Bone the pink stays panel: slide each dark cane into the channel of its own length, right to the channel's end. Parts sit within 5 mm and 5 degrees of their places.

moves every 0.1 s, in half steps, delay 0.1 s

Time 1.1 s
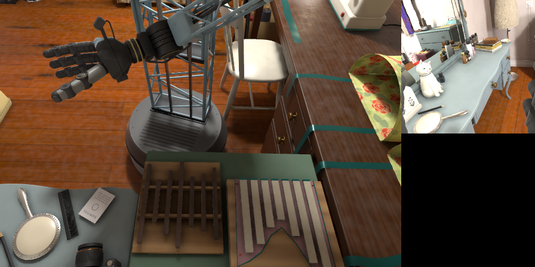C554 R418609369411507454457525587152t500408676i530590678m500590678r470590678e570533400

hold
Ri500503499r500503499
Ri500513494r500513494
Ri500520490r500520490
Ri500528482r500528482
Ri500522485r500522485
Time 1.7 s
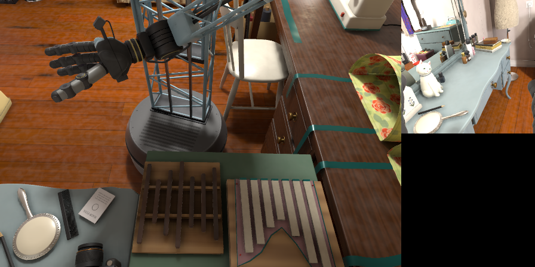C554 R418609369411507454457525587152t500408676i530605672m500590678r470605672e570533400

Ri500515489r500515489
Ri500508494r500508494
hold
hold
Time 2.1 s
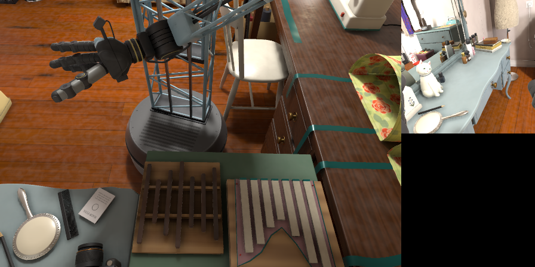C554 R418609369411507454457525587152t500407676i530624657m500590678r470624657e570533400

R502500500497504497500t500504500m500497500
R503498497491510490500t500507500m500493500
R505496495483516479500t500510500m500490500
R508496492477524471500t500511500m500489500
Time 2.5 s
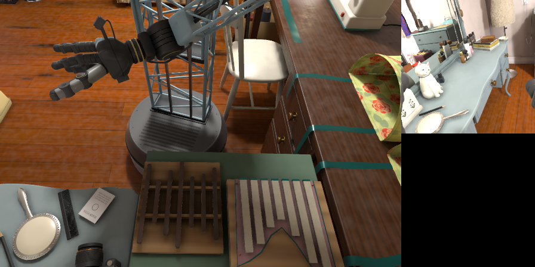C554 R418609368410509458462530588149t500412676i530623658m500585679r470623658e570530398

R512496491471530466500t500510499m500490499
R514494489466534461500t500508499m500490499
R515492486464536459500t500506499m500490499
R517490486462536460500t500506500m500489500
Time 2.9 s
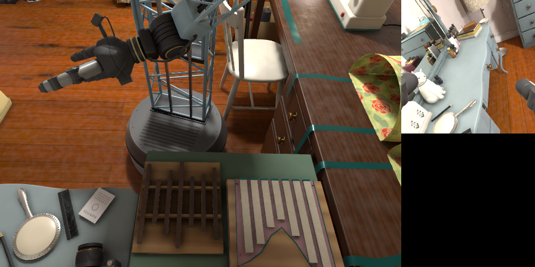C554 R421609367407524473490554583124t500424676i530623658m500571678r470623658e564509390

R519492483462538462500t500507500m500489500
R519492485460538462500t500508500m500488500
R519492485460538462500t500508500m500488500
R520492487459540465500t500509500m500494500
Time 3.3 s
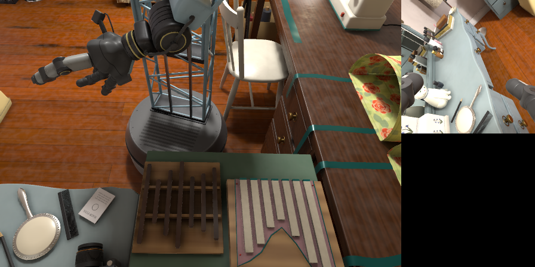C554 R425607364411543488527573563104t500431676i530623658m500558678r470623658e552484383

R521492485461540466500t500509500m500494500
R521492483461542466500t500509500
R523490482461542466500t500509500
R523490484462544468500t500498500m500498500
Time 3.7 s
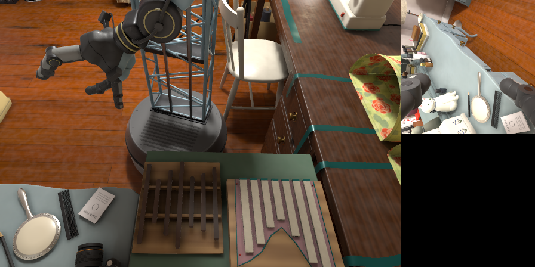C554 R429606362419559496554577534089t500439676i530623658m500552678r470623658e539464380

R523490484462544468500t500505500i500499500m500486499r500499500
R523490482462544468500t500499500i500501499m500500501r500501499
R524492482464546469500t500504500i500502498r500502498
R525492484466548469500t500504500m500507501
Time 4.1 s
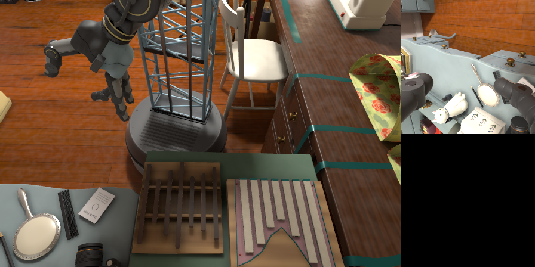C554 R434605358434575500575566494078t500443676i530620661m500544677r470620661e524448381

R524492482466548469500i500505496r500505496
R524490482466548471500
R529490483466550471500t500502500i500503497r500503497
R529492483468550470500
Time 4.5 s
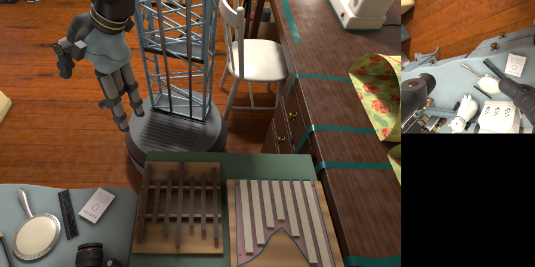C554 R440603354452588499576541450081t500446676i530624657m500550679r470624657e509436382

R527492483468550470500
R527492483470552470500
R531490482472552470500
R531490482472552470500
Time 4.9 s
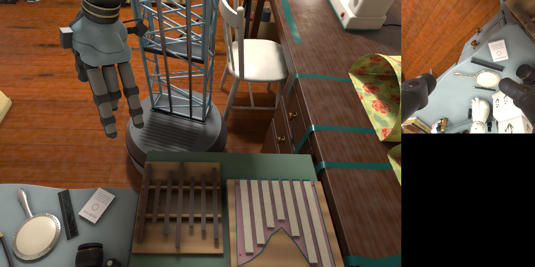C554 R446602351469595493557513419080t500447676i530625657m500551678r470625657e497428385

R531492482473552471500
R533492482475554471500
R534492480476554469500
R532492480476554469500
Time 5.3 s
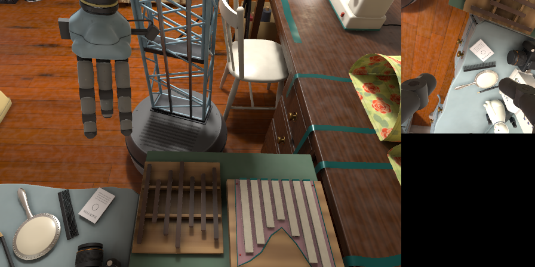C554 R453600346483597483523488404080t500447676i530625657m500551678r470625657e486423388

R535492482477554471500
R541492480477554471500
R541492480478554468500
R536492479478554468500
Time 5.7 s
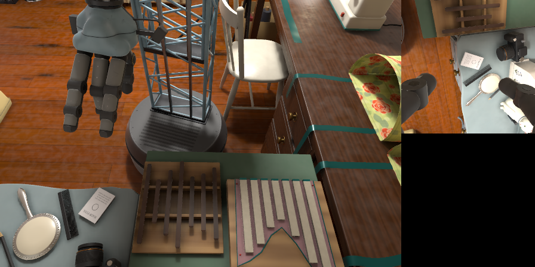C554 R461599342494596472482471406080t500447676i530625657m500551678r470625657e476420389

R538492479478554468500
R544492477480554468500
R546492479480554468500e475506491
R542492478480554466500e483510490
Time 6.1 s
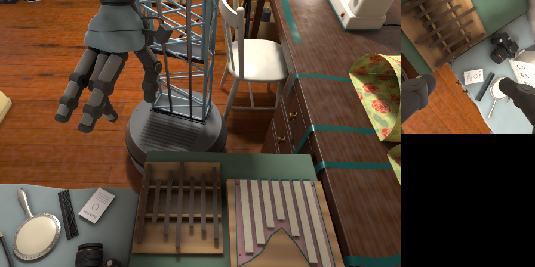C554 R469597337501591459442467426080t500447676i530625657m500551678r470625657e469420389

R544492477478554466500e486514485
R547492474478552466500e487516480
R549490474480552466500e493520477
R549490474478552466500
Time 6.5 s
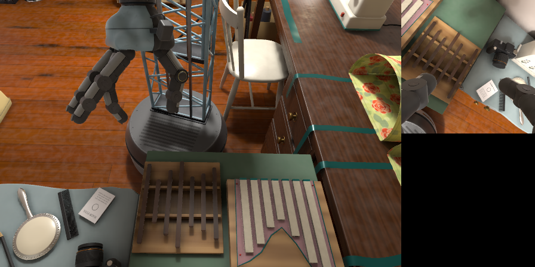C554 R477595333502585447415473454080t500447676i530625657m500551678r470625657e467422386

R550492476478548466500
R548494476479544470500
R538494479481536474500
R529494485485526481500
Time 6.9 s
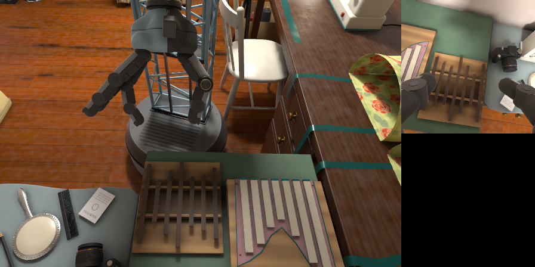C554 R488593326499575433401492493080t500447676i530625657m500551678r470625657e468427381

R517496492491516488500
R507498496
hold
hold
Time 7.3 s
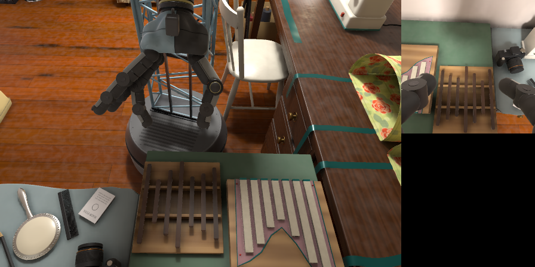C554 R491593325498571430400500503080t500447676i530625657m500551678r470625657e469430378

R493518497t500502500m500498500
R486538495t500505500m500495500
R477564491500500502500t500509500m500491500
R473578488503498503500t500511500m500489500
R468594487503498505500t500512500m500488500
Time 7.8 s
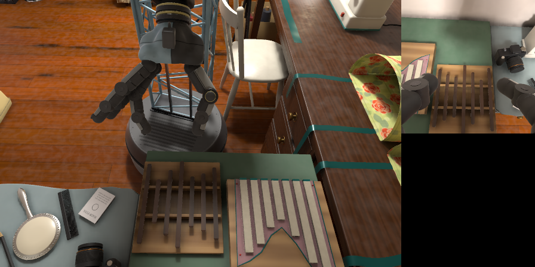C554 R489597324498571430400499503076t500449676i530625657m500548679r470625657e467436372

R464602486504500507500t500512500m500488500
R461606484504500507500t500512500m500488500
R461604484504500507500t500512500m500488500e493598446
R462604486504498507500t500513500m500488500e495596452
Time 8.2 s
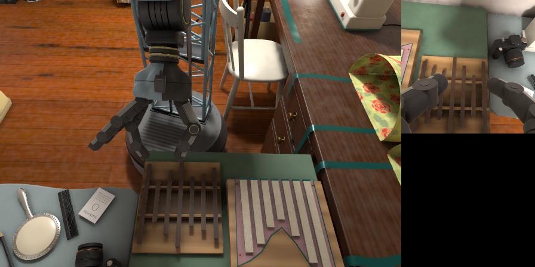C554 R482619321495573432400495502046t500463676i530625657m500533679r470625657e464455360

R464604486506498507500t500506500m500494500e496596458
R461604484506500507500t500506499m500495499e491596463
R459602485503500505500i500499501m500495498r500499501e490596467
R459594485503500505500t500508498i500495504m500487496r500495504e490590474
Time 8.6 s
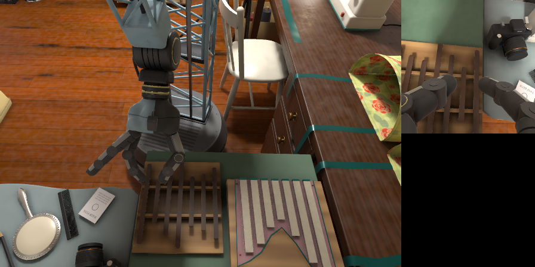C554 R474640318492575434401490501026t500473676i530625657m500523679r470625657e463475351

R461582484t500503500i500500501m500499500r500500501
R468564487503500503500t500504499i500499501m500495499r500499501
R476546493t500499501i500503498m500506502r500503498
R486524495
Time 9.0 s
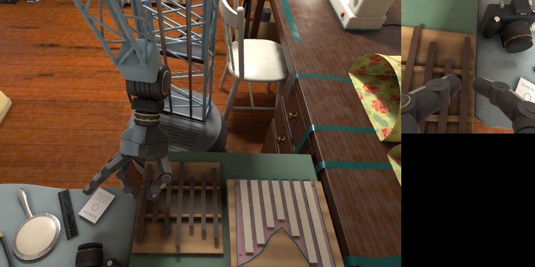C554 R466658315490576435401487500015t500478675i530623658m500516677r470623658e460491346

hold
hold
hold
hold
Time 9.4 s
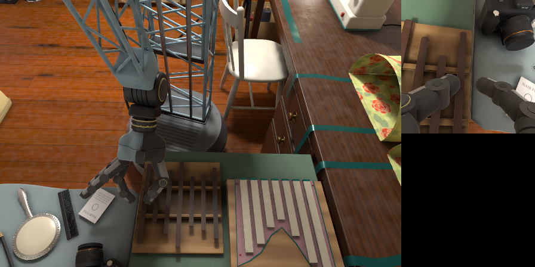C554 R465661314490576436401487500020t500477676i530625657m500520678r470625657e459494346

R500512502
R501524504
R501528504
R502522501
R519512502
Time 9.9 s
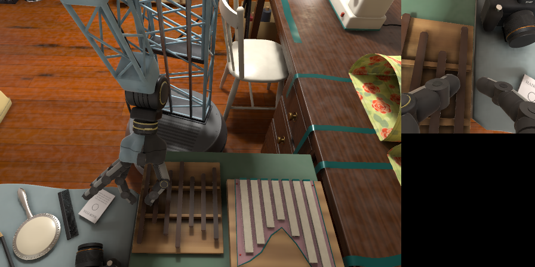C554 R465664315490576436401486500020t500477676i530625657m500520678r470625657e459497345

R533506502
R531500501
hold
R496490499
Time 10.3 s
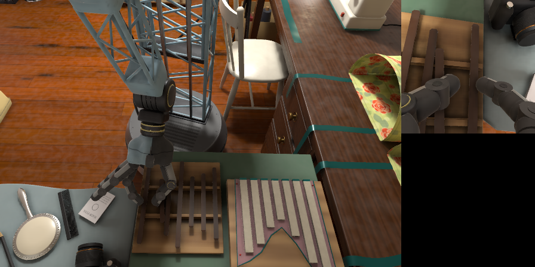C554 R469666315490576436401486500020t500477676i530625657m500520678r470625657e462499345

R489484496
R490486482500500498500
R492494467501500496500e488492503
R490500451500500492500e474492502
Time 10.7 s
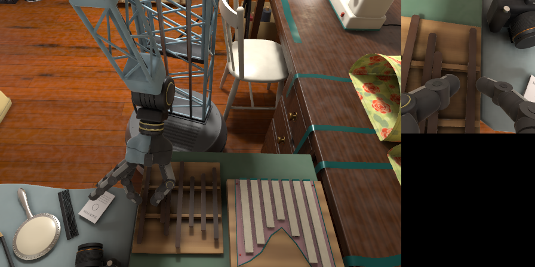C554 R468664315490576436401486500020t500477676i530625657m500520678r470625657e461497345

R490500447500500490500e462494503
R488500451500500490500e460498503
R493500461500498492500e470498503
R494500477e482498502
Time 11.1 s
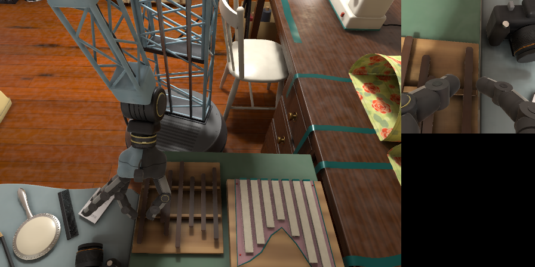C554 R467664304494576436400493500020t500477676i530625657m500520678r470625657e455496345

Re496500501
hold
hold
hold
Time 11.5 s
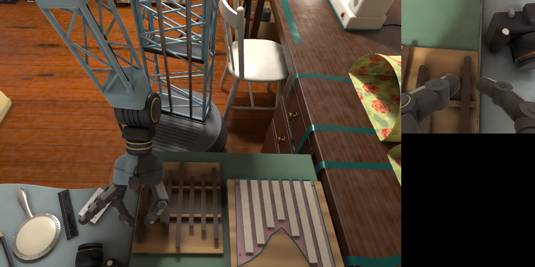C554 R466664301496576436400495500020t500477676i530625657m500520678r470625657e453496346

R500514500
R502528501500502500500
R502532501
R502526501
